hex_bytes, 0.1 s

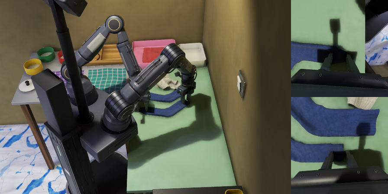R 160 1350 1403, -5 100 -4, 74 6 67, 37. L -98 1349 1349, 7 100 -2, -97 7 22, 40. Base. Camera 1368, -4 68 73, 100 6 0

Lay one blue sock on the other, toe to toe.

8047FF80F800800800AAE7FE7FC80E800800800A25800800800
